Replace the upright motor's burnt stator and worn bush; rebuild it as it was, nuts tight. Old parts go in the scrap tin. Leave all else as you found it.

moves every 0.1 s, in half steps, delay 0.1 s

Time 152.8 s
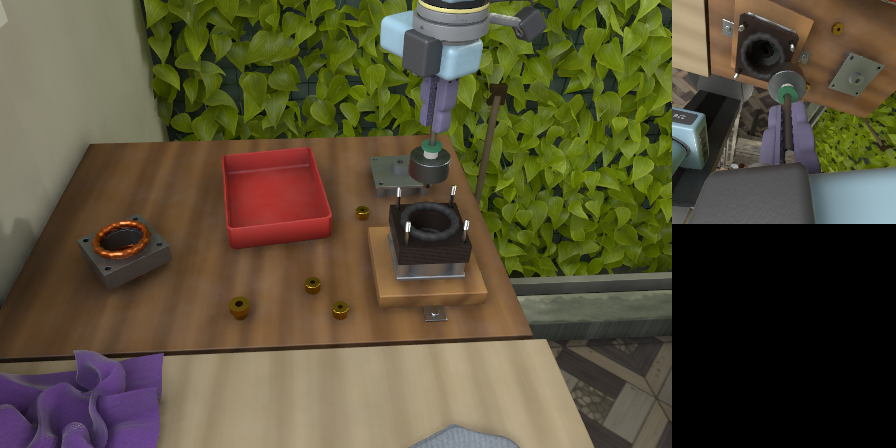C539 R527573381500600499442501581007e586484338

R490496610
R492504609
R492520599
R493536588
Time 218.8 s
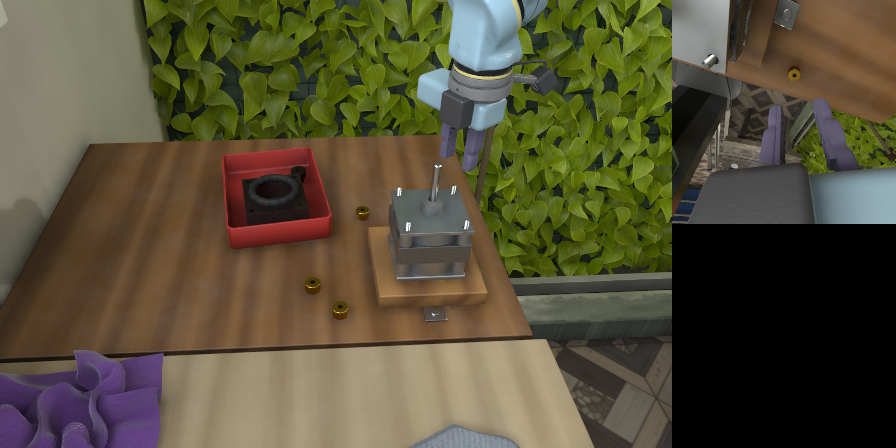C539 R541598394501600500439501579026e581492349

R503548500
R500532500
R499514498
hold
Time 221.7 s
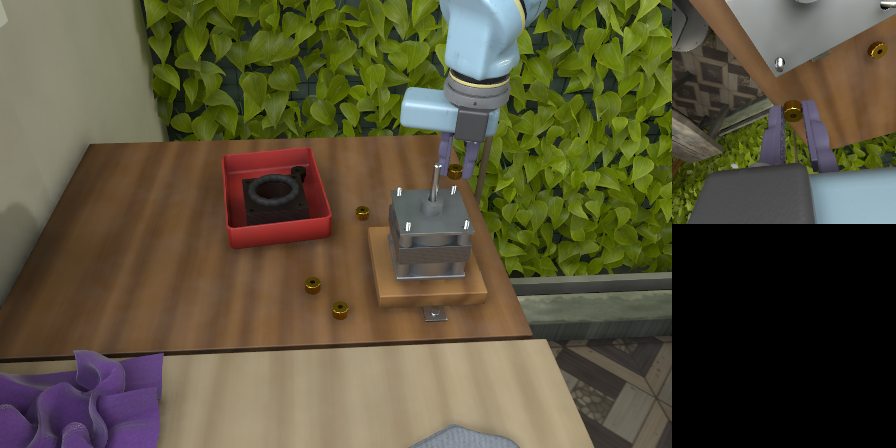C539 R538594388500600500401500513016e585490351

R488448467498400501500
R490464473500412500500
R492492479500434500500e519498518
R496516485500456500500e514508532
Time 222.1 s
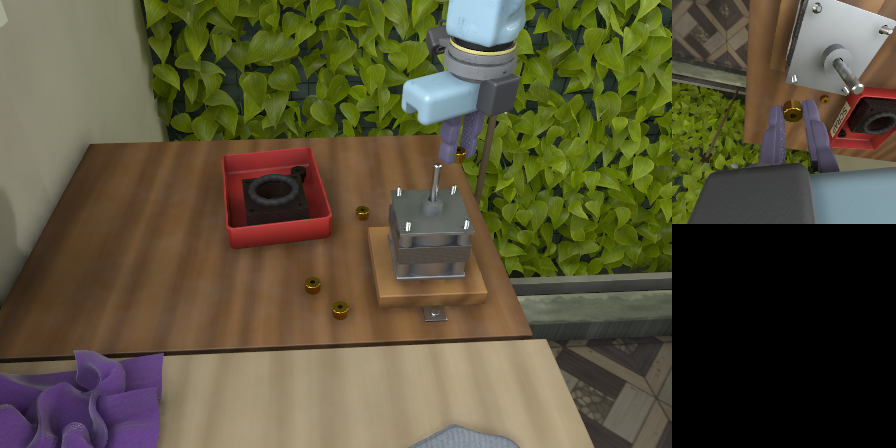C539 R536584381500600501417500445016e593484350

R498526494500478500500e506514531
R499524496e500512523
R500516500e499508516
R500510500e500506510
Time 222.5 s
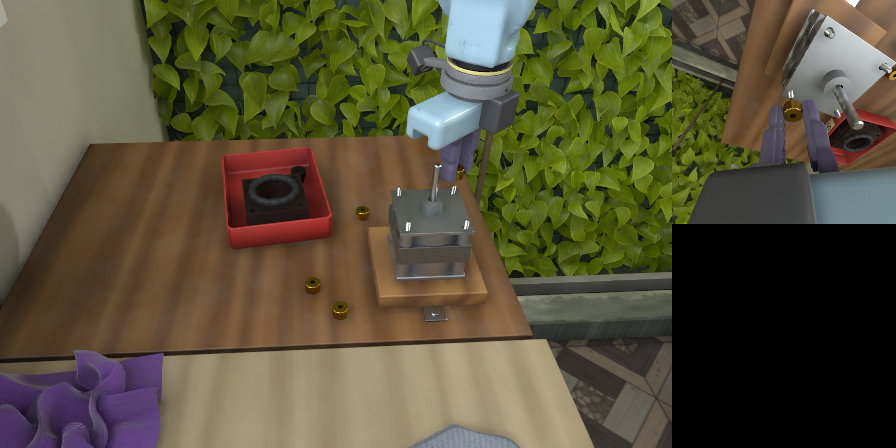C539 R535589380500600500426500433016e595486356

hold
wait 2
R500500500
R500502500497500500500
R500506500e505506516
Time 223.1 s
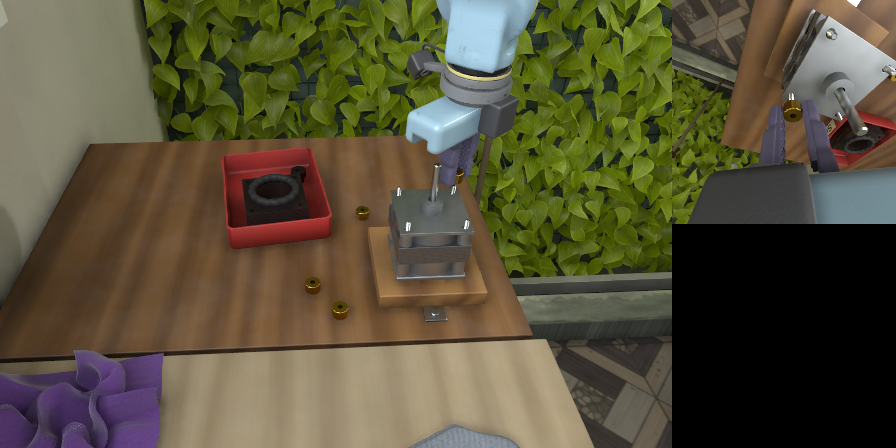C539 R535589380500600500426500433016e595487357

R501508502e506506518
R501510502e502504513
R500510500
R500510500
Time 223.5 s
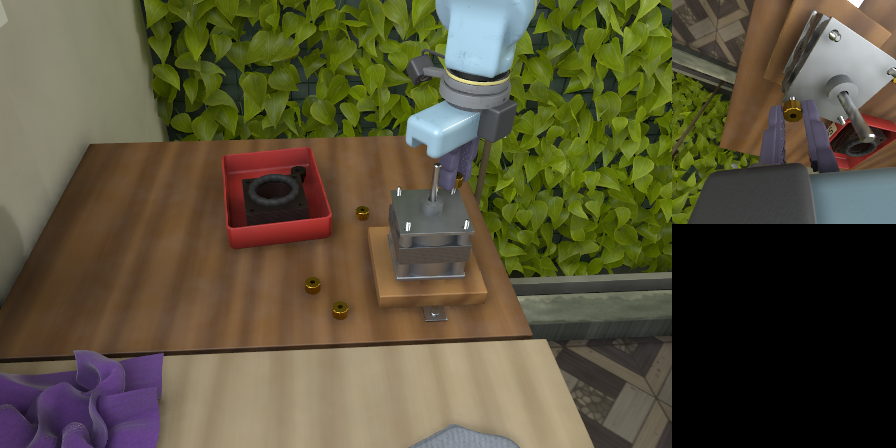C539 R536591380500600499426499433016e596488360

R500510500
R500508500
R500504500
R500502500
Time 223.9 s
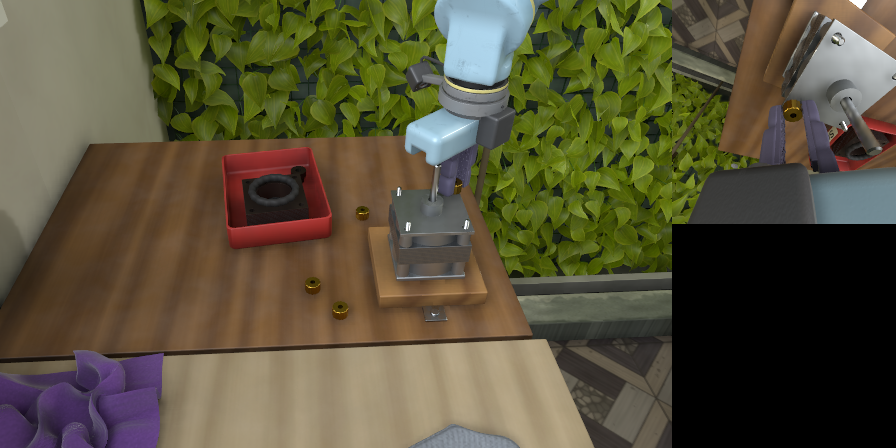C539 R536593380500600499426499433016e595489361

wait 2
R502502499500520500500
R502502496502548499500
R504502495502580499500
R502502493502604499500
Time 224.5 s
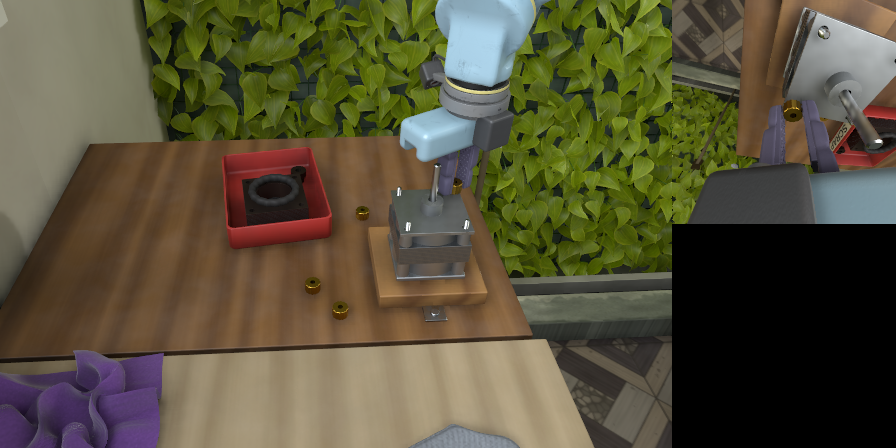C539 R536593380500600500412500453016e594489359

R501502492500616500500
R500502490500618500500
R498502491502618499500
R497502492502618499500
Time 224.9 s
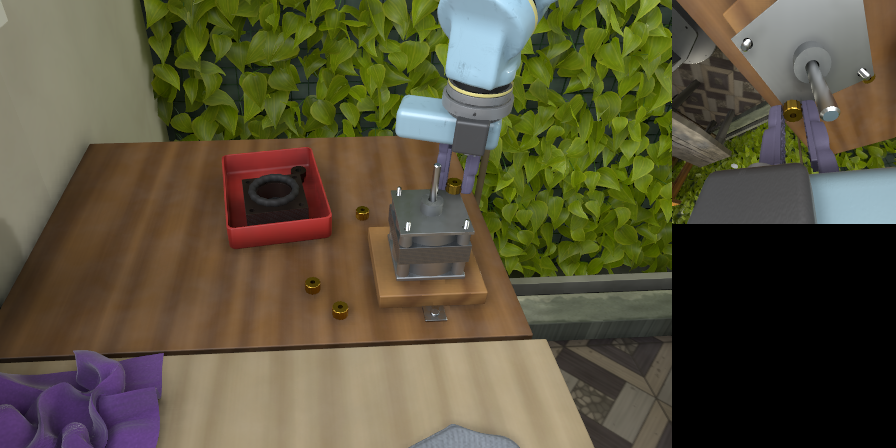C539 R536593378500600500407500536016e590487352

R494502492500618500500
R494502495500618500500
R492502496500618500500
R490502497500618500500
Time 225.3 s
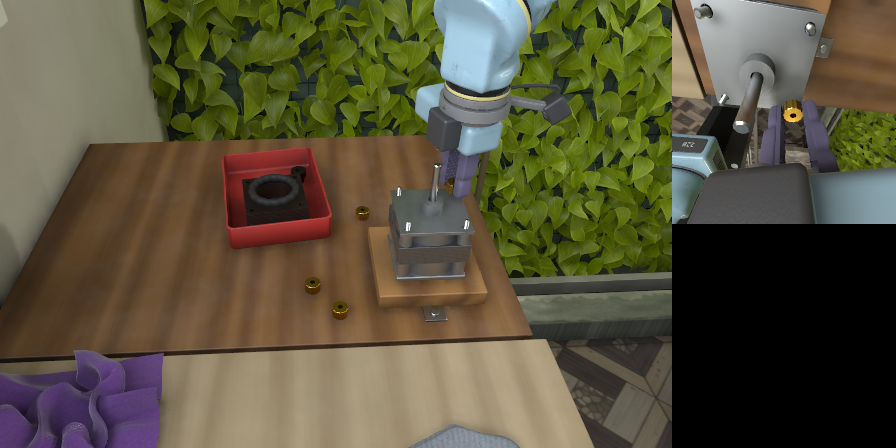C539 R535593377500600500470500595016e585486344

R492502499500618500500
R491502502500616500500
R492502503499616498500
R494502505499618498500
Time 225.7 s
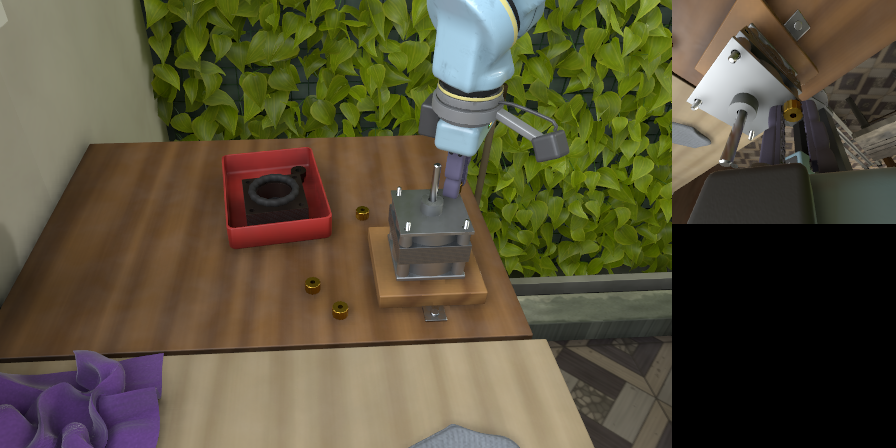C539 R533593377500600500554500584016e580488337

R495502506500618500500
R496502508500618500500
R498502507500618500500e464522462
R499502508500618500500
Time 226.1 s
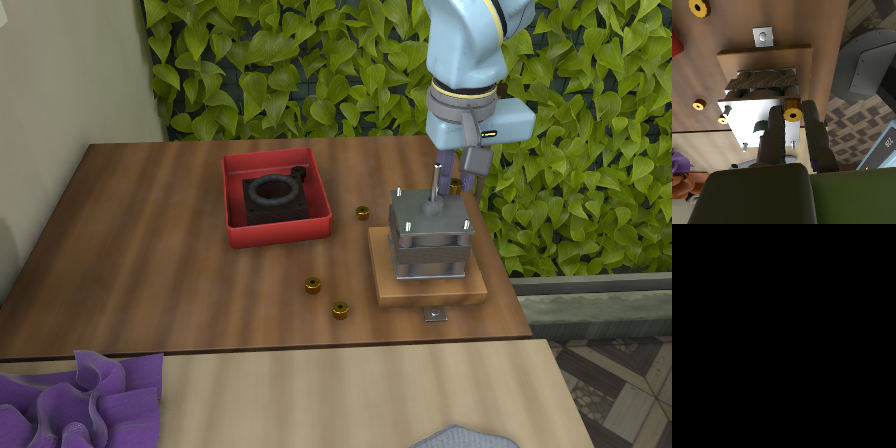C539 R532593378500600500599500511016e574491330

R502502509500618500500
R503502508500616500500
R505502506500618500500
R506502505500618500500
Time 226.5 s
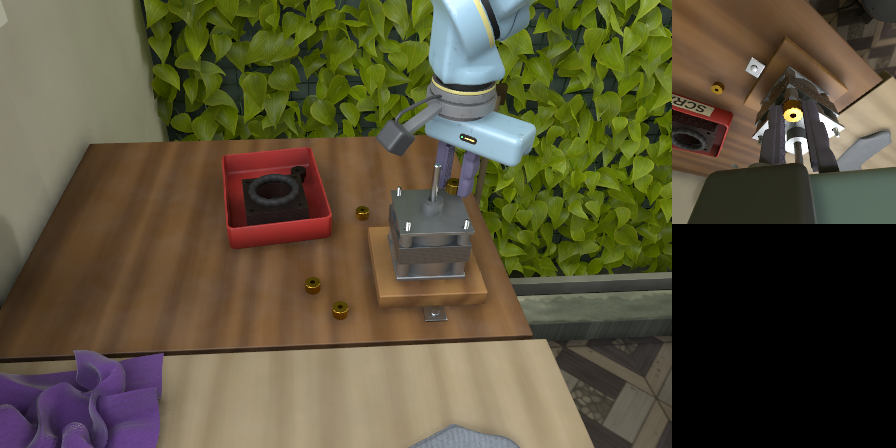C539 R533593380500600500571500430016e566496322

R508502504500618500500
R508502501500618500500
R507502500500616500500
R509500498500618500500
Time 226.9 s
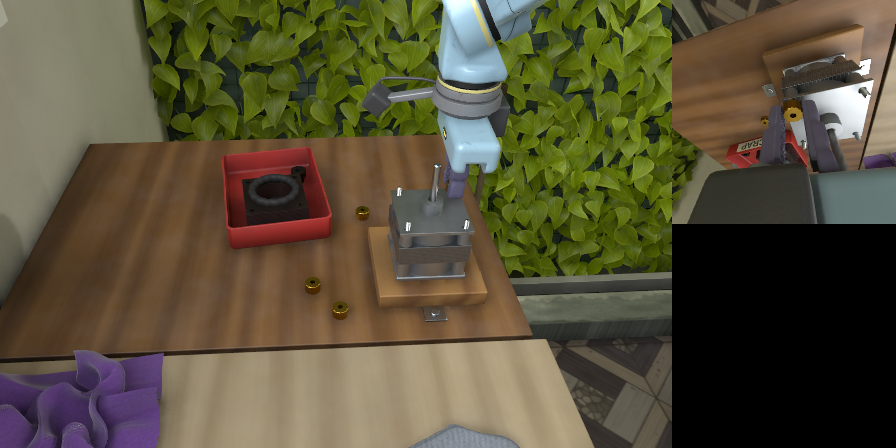C539 R534593380500600500490500400016e559503314

R508498497500618500500
R506498495500614500500
R504496495500588500500
R502494496502560499500
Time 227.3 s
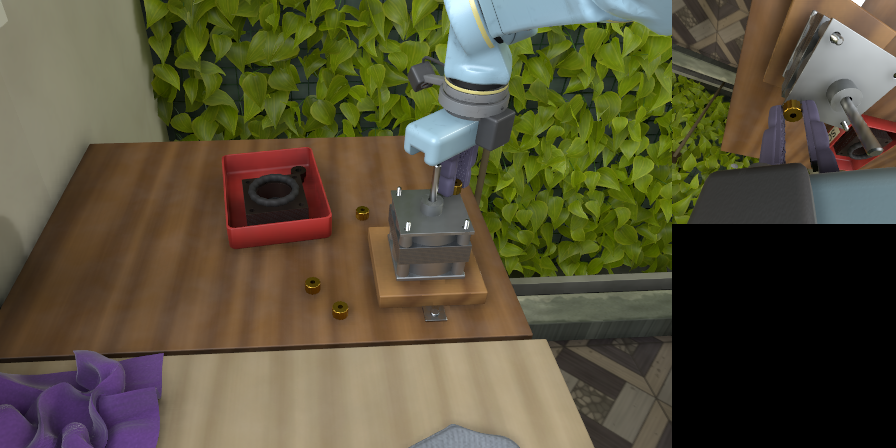C539 R536593380500600500419500442016e552513306

R500494497500532500500
hold
hold
R500494500500498500510
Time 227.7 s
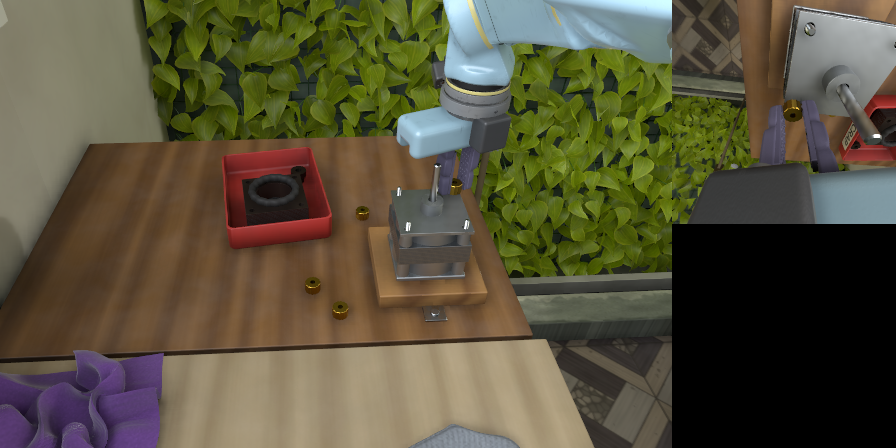C539 R536593379500600500409500460016e549517303

R501494502500494500500
R502496503500470500500
R502500506500440500500
R499500508498412501500
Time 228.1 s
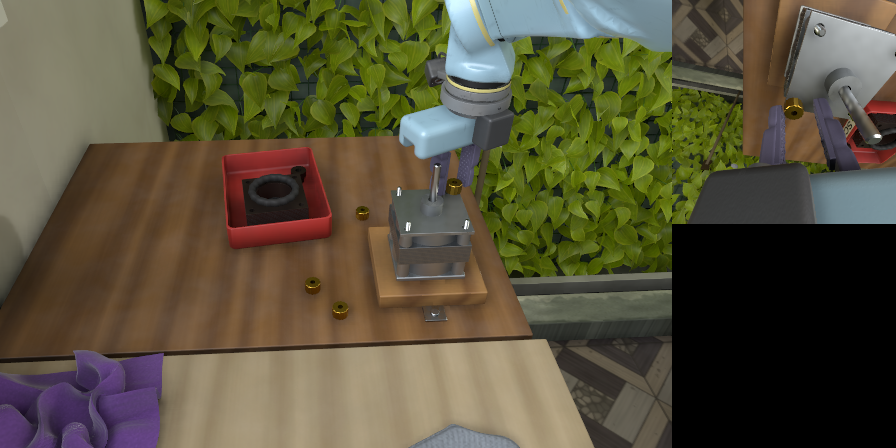C539 R536593380501600500416501446026e550515304

R493500508498392501500
R489500506500384500500
R488500504500384500500
R488500501500382500500
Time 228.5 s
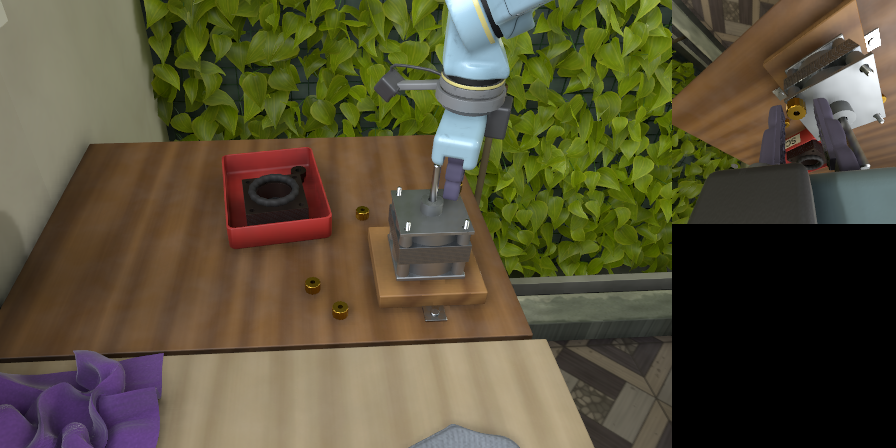C539 R535593381500600500480500402026e557506312

R489500498500382500500
R488500494500382500500
R490500493500382500500
R491500492500382500500
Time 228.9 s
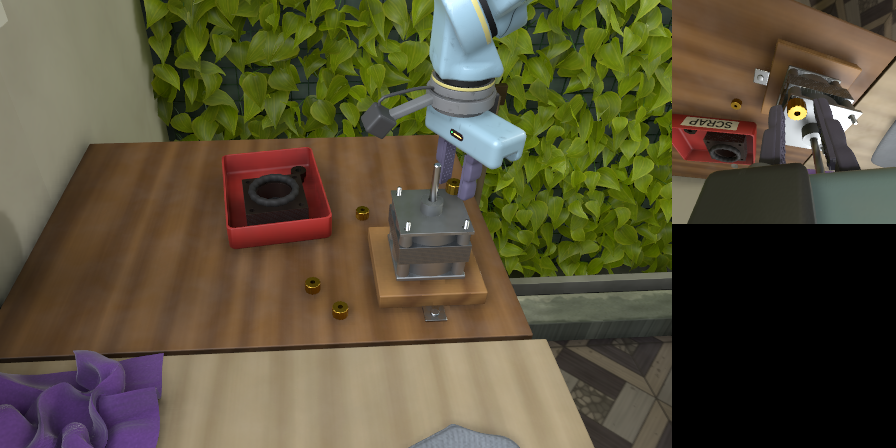C539 R532593381500600500564500423026e564498320

R494500489500384500500
R496500488499382498500
R500500487499382498500
R502500489500384500500
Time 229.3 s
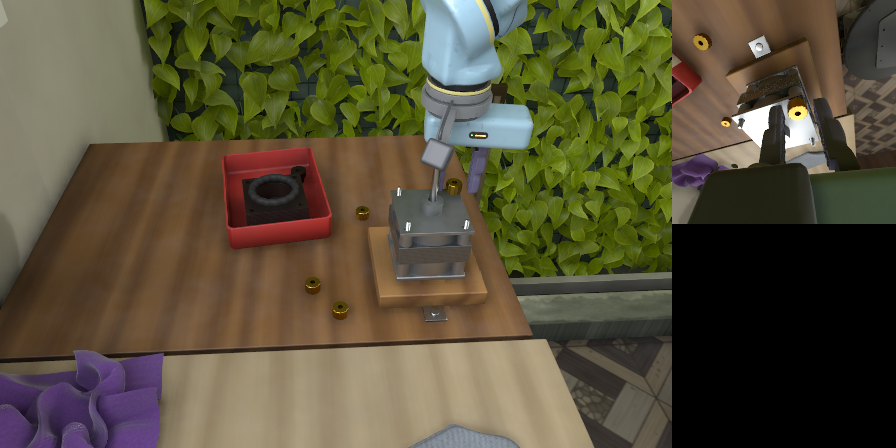C539 R531593378500600500600500501026e571492328

R504502489500384500500
R507500490500382500500
R508500491500384500500
R511500492500382500500
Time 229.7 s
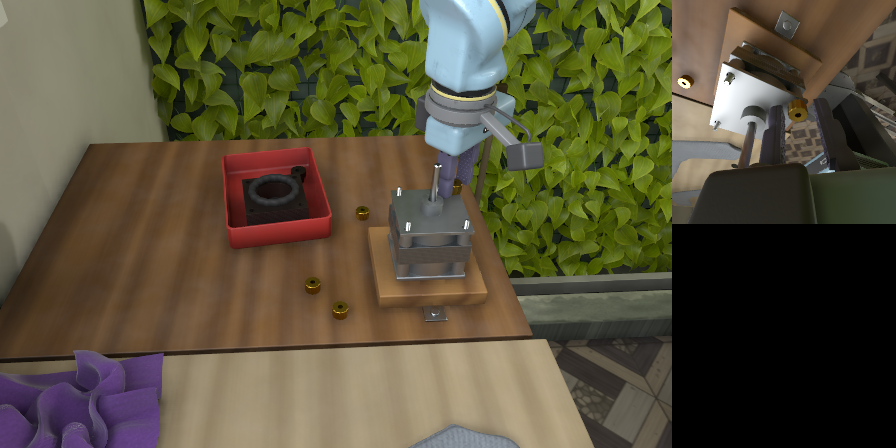C539 R532593376500600500563500578026e577489334

R512502496500384500500
R513500500498384501500e526492528
R513500500498382501500
R512500503500382500500
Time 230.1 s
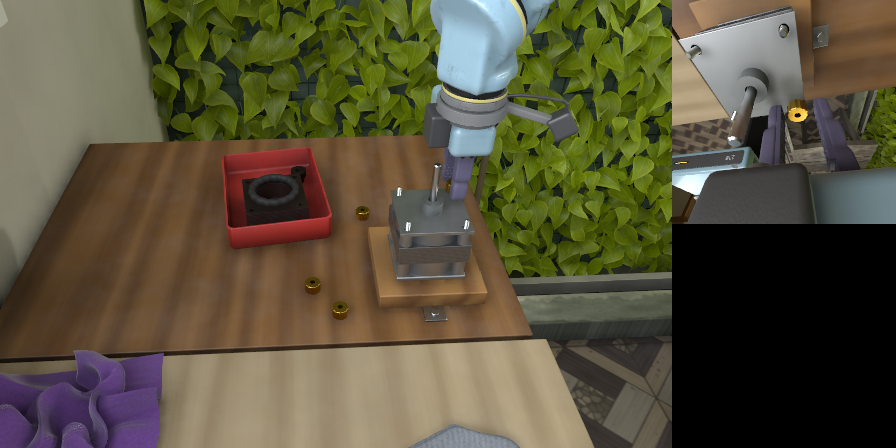C539 R535593375500600500479500598026e583487341

R510500507500384500500
R507500510500382500500
R506500511500384500500
R506500511500386500500
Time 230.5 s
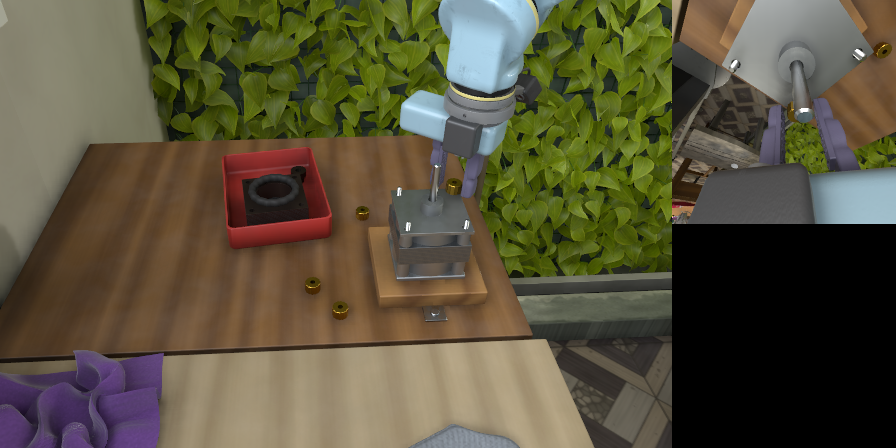C539 R537593377500600500411500546026e589486348

R502500513500390500500
R497502510498404501500
R494502505498424501473
R494500502500456500500
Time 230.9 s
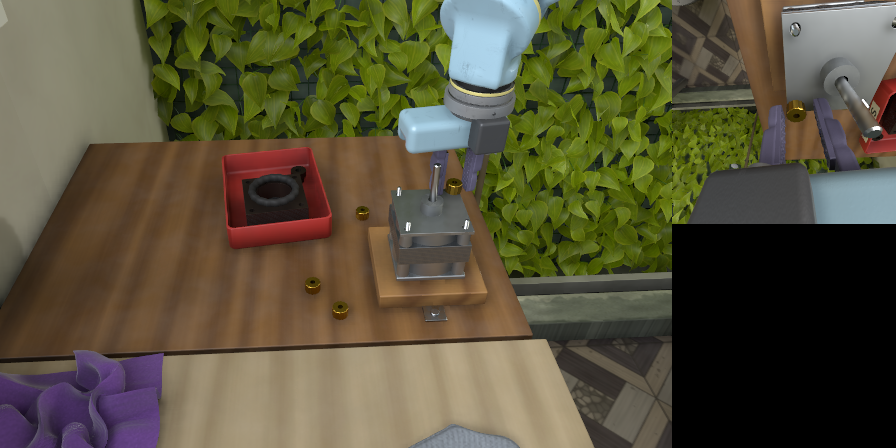C539 R537593379500600500404500471026e593487356

hold
R499500498500524500500
R499500496500556500500
R498500494500586500500
